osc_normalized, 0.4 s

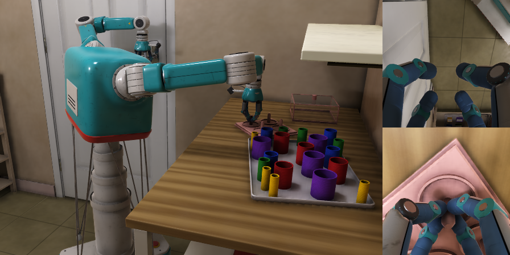R 505 -280 42, -1 0 -100, 100 -1 -1, 7, tips 0 -8 121, 11 0 121, 0 12 122, -10 0 121. L 322 405 161, -1 0 -100, 0 -100 0, 31, tips 0 23 123, 22 0 123, 0 -22 123, -22 0 123. Base. Camera -348 -1348 474, 45 83 -33, 88 -48 1

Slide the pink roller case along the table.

[0.049, 0.106, -0.001, 0.000, 0.000, 0.000, 1.00, 0.000, 0.000, 0.000, -0.002, 0.006, -0.001, 0.006, -0.010, -0.009, -0.001, 0.006, 0.000, 0.000, 0.000, 0.000, 0.000, 0.000, 0.000, 0.49, 0.000, 0.000, 0.000, 0.000, 0.000, 0.000, 0.000, 0.000, 0.000, 0.000, 0.000, 0.000, 0.000, 0.000, 0.000]
